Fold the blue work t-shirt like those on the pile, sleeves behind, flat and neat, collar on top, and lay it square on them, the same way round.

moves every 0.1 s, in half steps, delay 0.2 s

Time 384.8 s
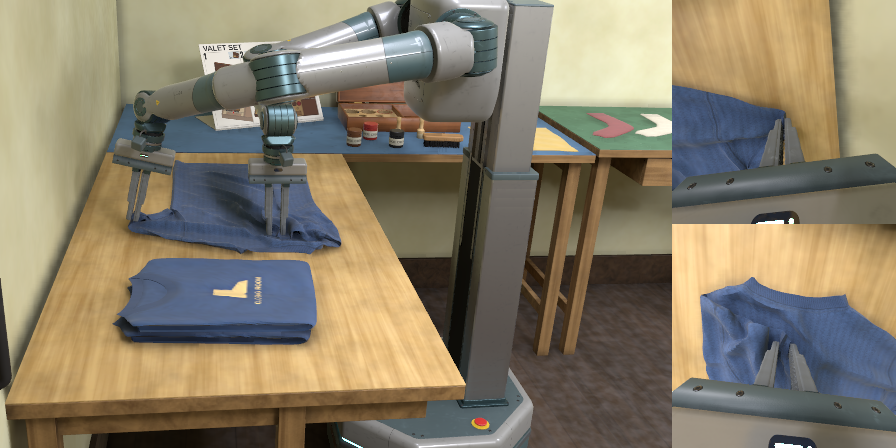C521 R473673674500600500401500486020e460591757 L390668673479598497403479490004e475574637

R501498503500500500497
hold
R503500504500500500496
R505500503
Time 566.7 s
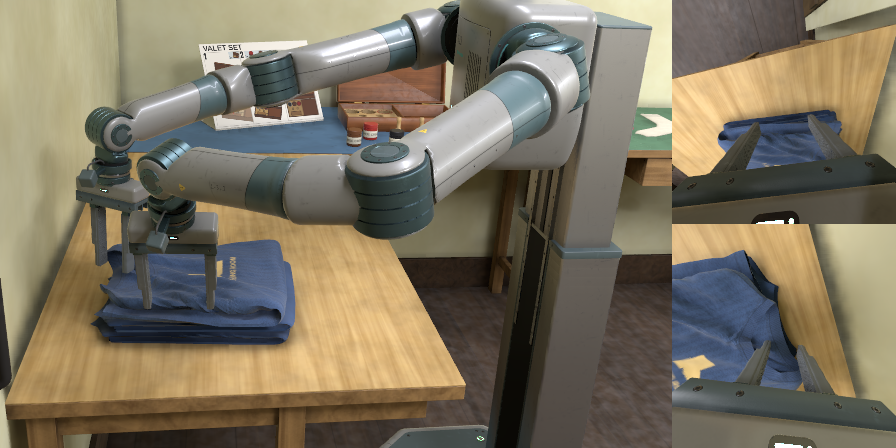C521 R402659590497600501407497537049e471575641 L442648536498595531400500492089e519573476

hold
hold
R505488504
R505476504e498484499
R505460504
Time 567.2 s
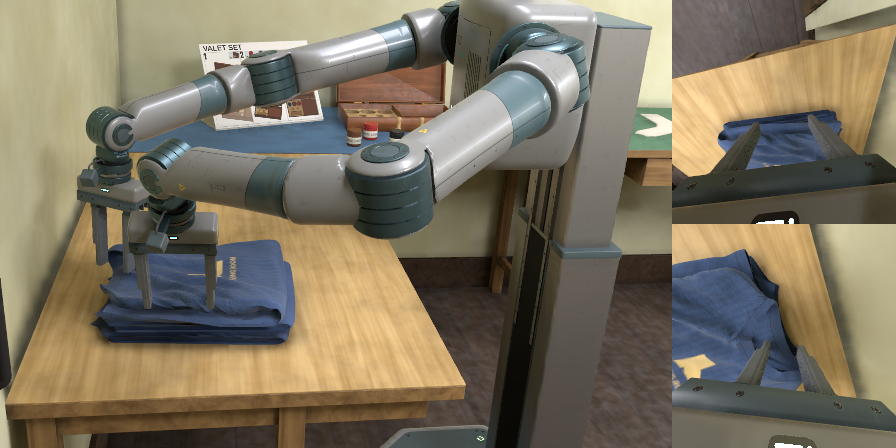C521 R402659591497600501407497538049e470575642 L442648536498595531400500492089e519573476

R506448505500498500508
R514436509498494499500
R519426516499488497508
R530426525497484496500
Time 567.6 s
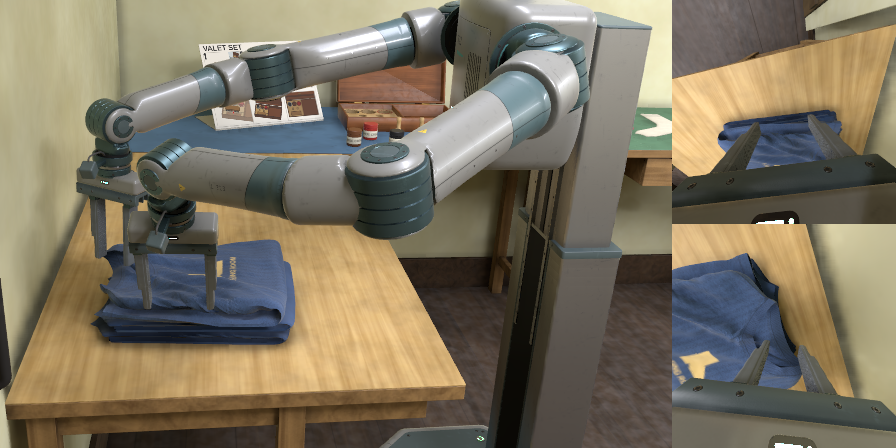C521 R402654591497600501407496537057e469572645 L442648536498595531400500492089e519574476

R540430532498482495508
R549440541498478495500e484472587
R555450548497474496506
R556460555495470497500
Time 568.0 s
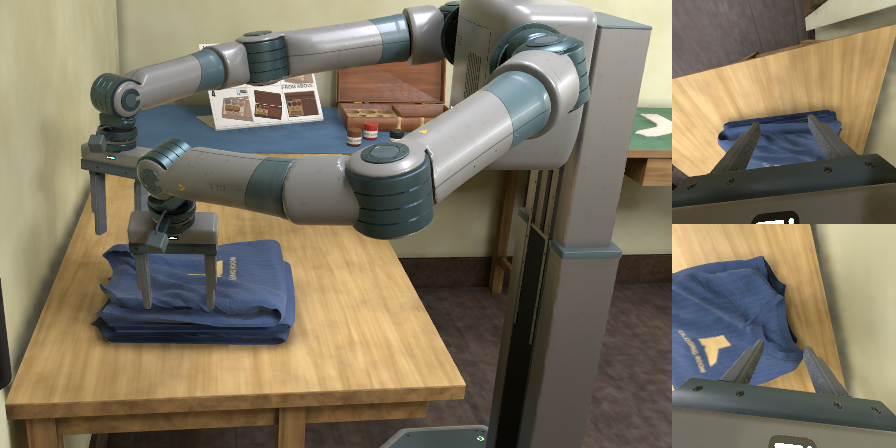C521 R405643594498600500405498530073e465567656 L442648536498595531400500492089e519574476

R555468561495468497506
R554474565493468497500
R553480567492468498503
R547484564494472499500
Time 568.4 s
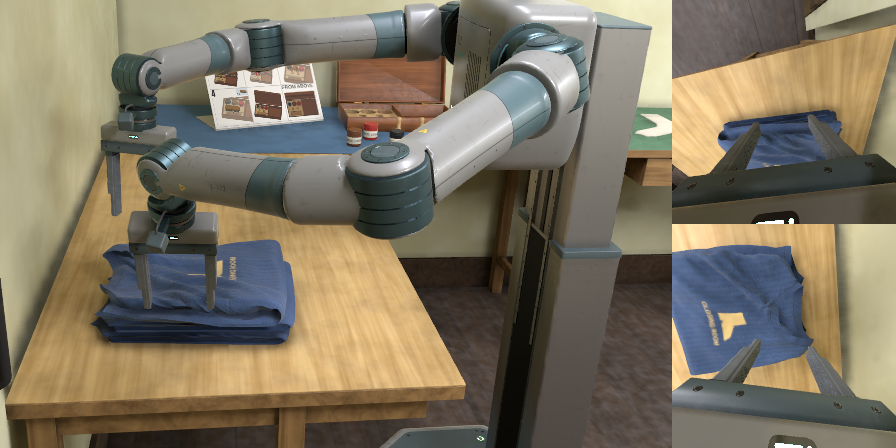C521 R414636601499600498401499515085e463564673 L442648536498595531400500492089e519574476

R542490557494474499500
R534494546496480498500
R525496536496486498500
R516498523
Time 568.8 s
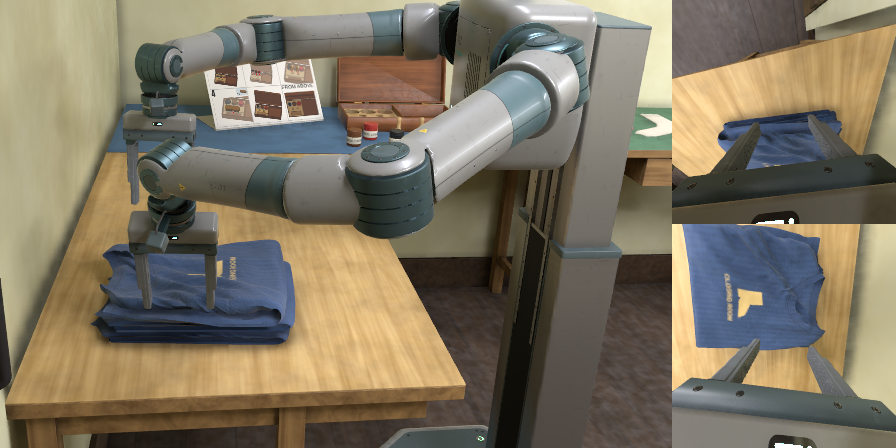C521 R421633611499600494400499499088e464564690 L442648536498595531400500492089e519574476

hold
R505498504500498500500
hold
hold
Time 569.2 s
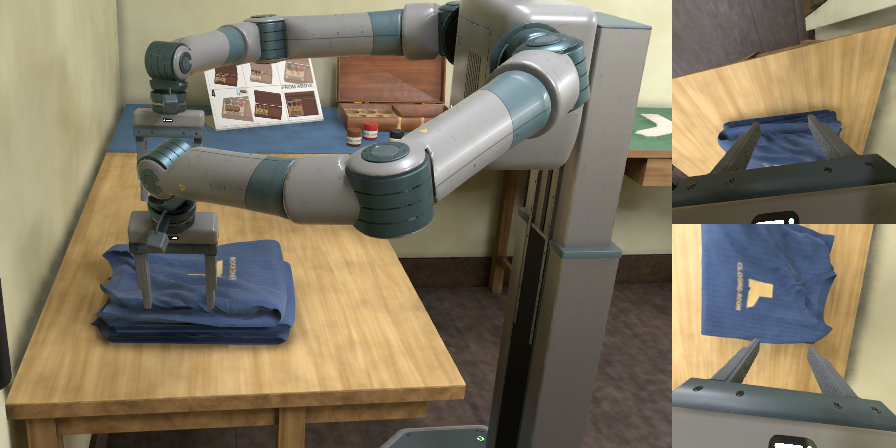C521 R424633616500600493400500493088e465564696 L442648536498595531400500492089e519574476

hold
hold
R501498503
R497500501
hold
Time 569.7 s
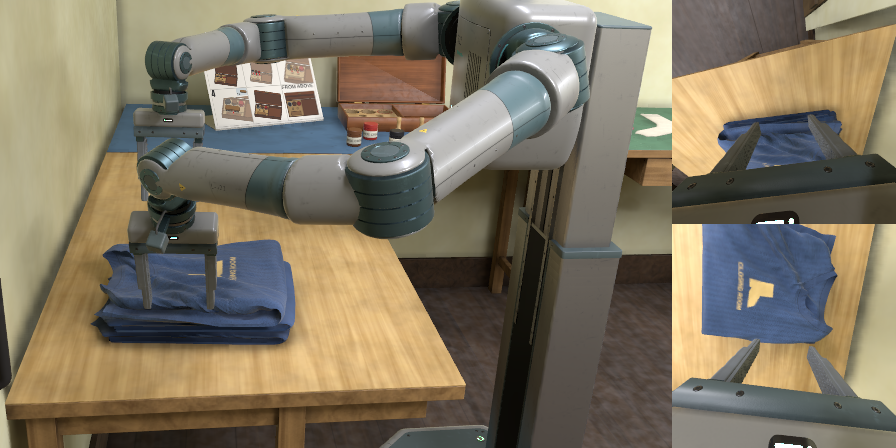C521 R424633616500600493400500492088e465564696 L442648536498595531400500492089e519574476

hold
hold
hold
R506502507498500499500
R510508511494500499500
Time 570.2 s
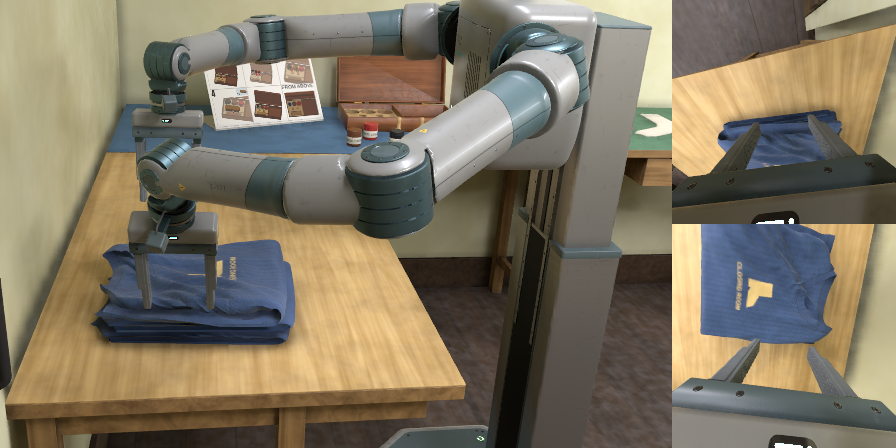C521 R423633615500600493400500492088e465564695 L442648536498595531400500492089e519574476

R518516519489500499500e508512535
R523524526485500500500
R528532535483500499500
R532538541478500499500
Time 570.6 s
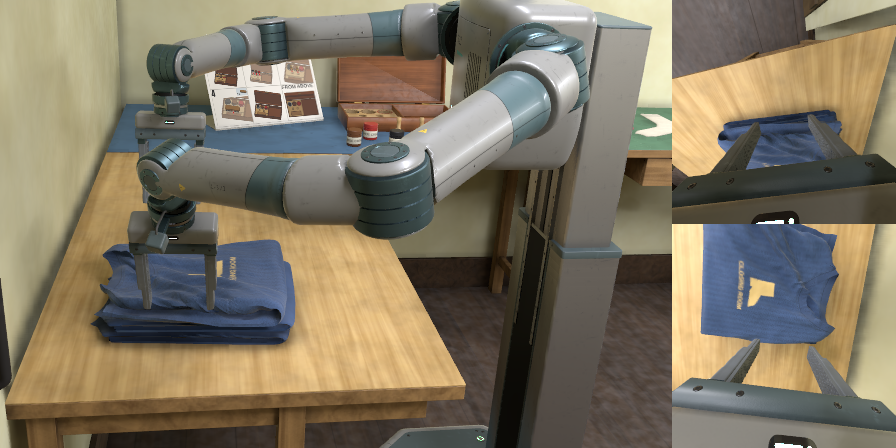C521 R425635617501599490400500492088e465565698 L442648536498595531400500492089e519574476

R535542543477500498500
R535542543477500498500
R532538539477500498500
R530534536481500498500
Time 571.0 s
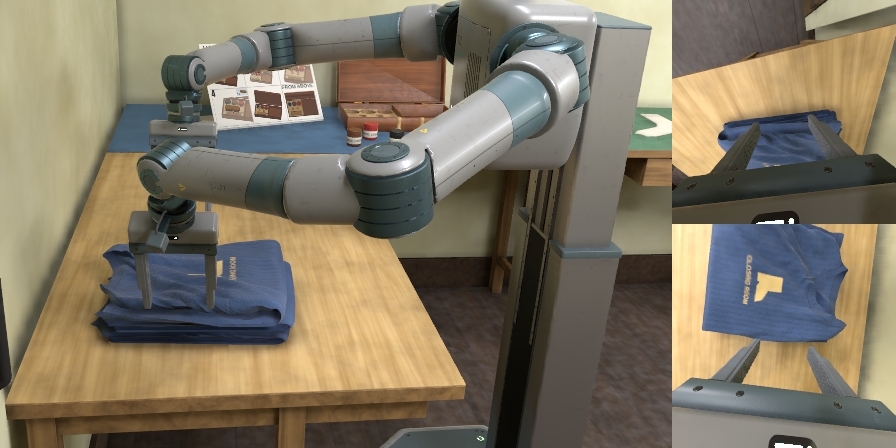C521 R430642623501598478400500492088e470571711 L442648536498595531400500492089e519574476

R524526529483500499500
R519520522487500499500
R511512514
hold
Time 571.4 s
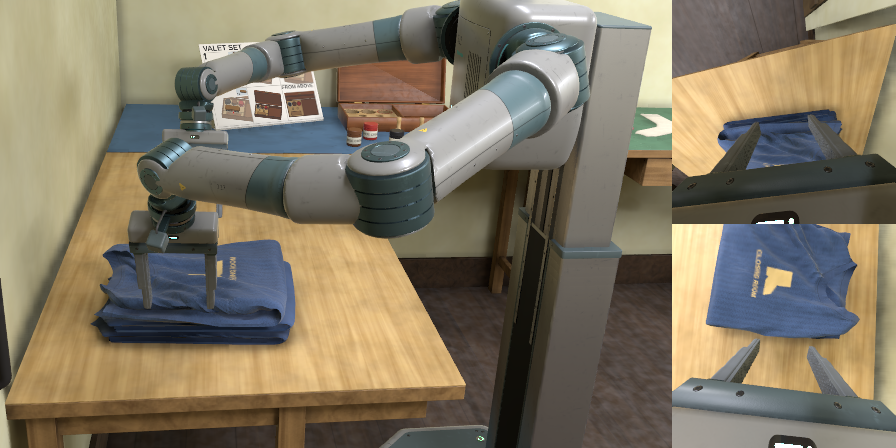C521 R434647629502595468400500492088e476577722 L442648536498595531400500492089e519574476

hold
hold
hold
R504502500 L504502502
R509508500498500499500 L505506503502500501500
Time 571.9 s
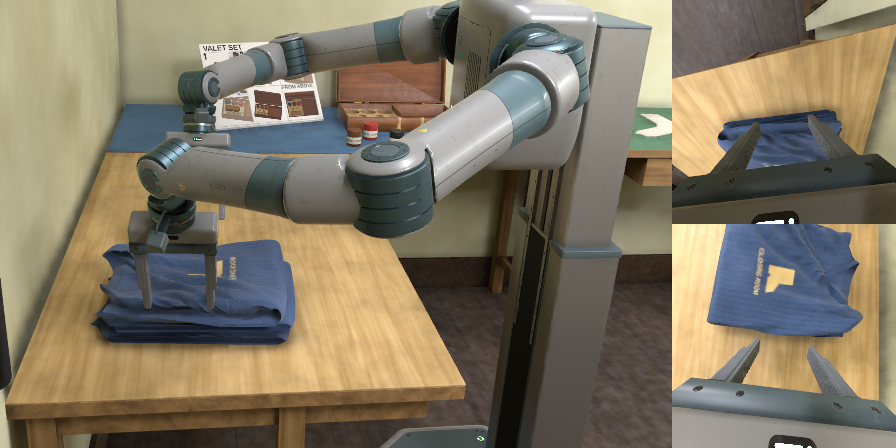C521 R435648630503594466400500492088e478578725 L442648536498595531400500492089e519574476

R514516498496500500500 L507514503504502500500
R516522499496502500500 L508522506506502501500
R517530497493502501500 L510530507509502500500
R518536495493502501500 L511536510511502501500
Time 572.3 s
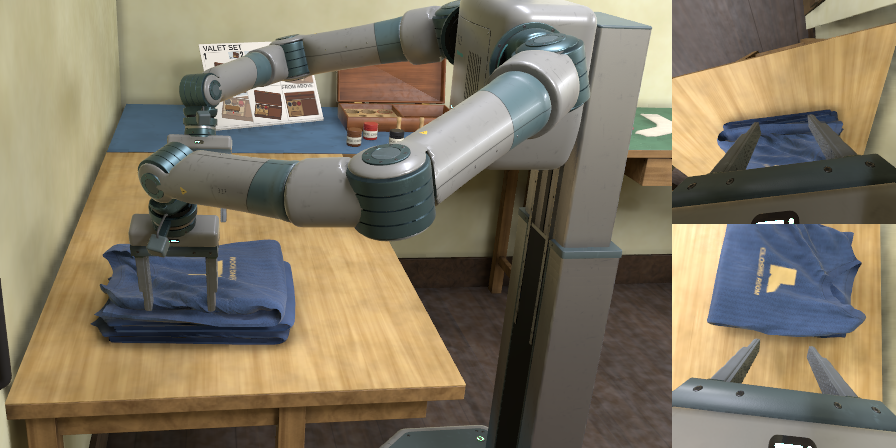C521 R436650629503594465400500492088e478579726 L442650536498595532400500493089e519574476

R519542493491502500500 L511540510513502501500
R517542492491502500500 L508542511513502501500
R515544492492502498500 L507544510511502501500
R509544491494502499500 L504544511508502502500
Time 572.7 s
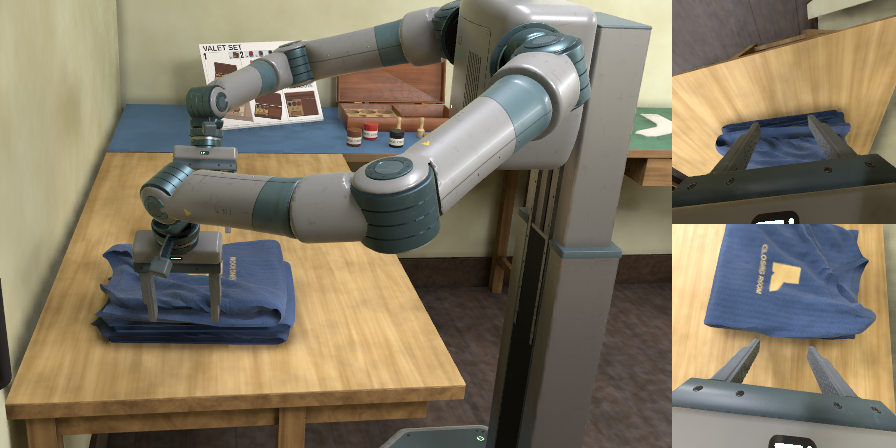C521 R438656628502592461400500494088e481583727 L444656538498593538400500494089e521578476

R506546492 L504546511e497522512
R502546490 L501546512
R502546490 L502546514
R502542486 L500542515
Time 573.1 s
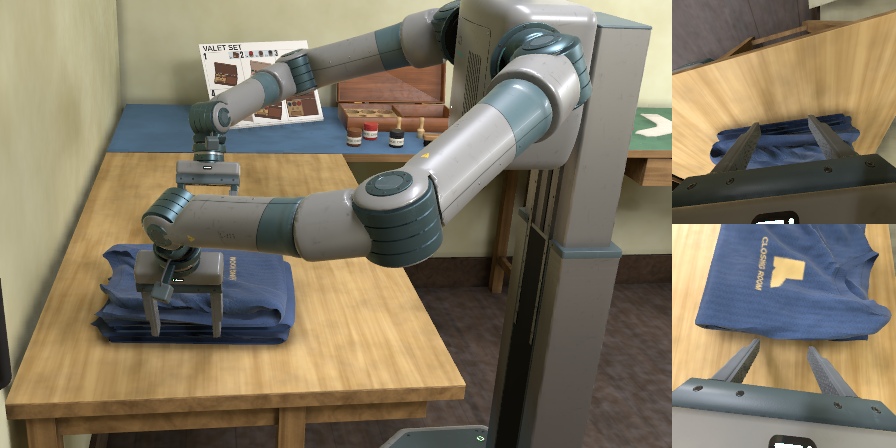C521 R440664627502591458400500494088e482588727 L444664539498591542400500495089e522583477

R504536482e494516475 L502536519
R503528479 L501528521
R503516479 L501516522
R502508481 L501506521
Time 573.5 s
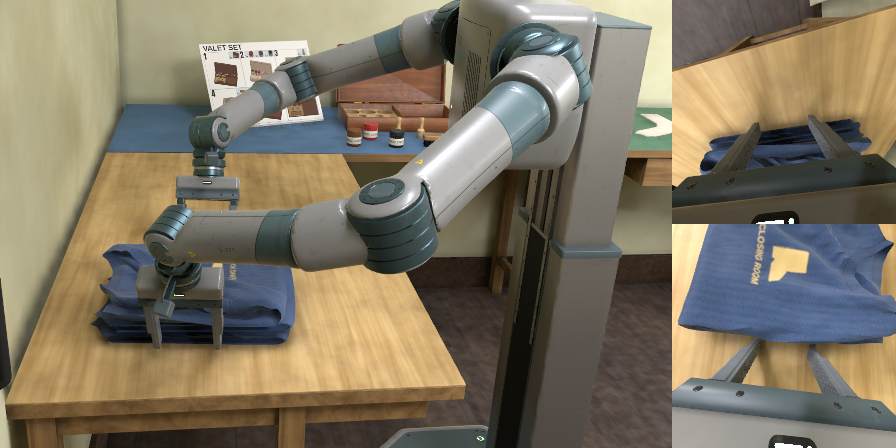C521 R440671625503591458400500494088e483592724 L444671542498591542400500495089e521586479

hold
R503498495 L503498508
hold
hold
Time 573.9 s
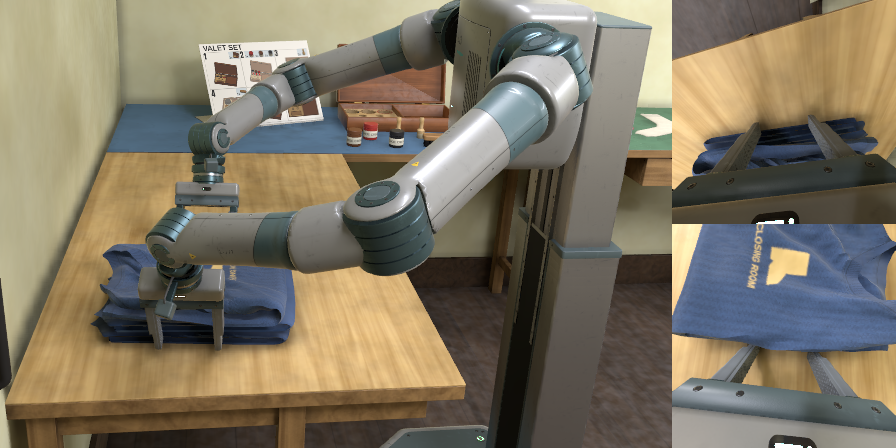C521 R440672622502591458400500495088e482593722 L444672545498591542400500495089e520588481

hold
R501498498 L501498503
R502498496 L502498505
R503498495 L501498507
R503498495 L500498509
R503498495 L502498510
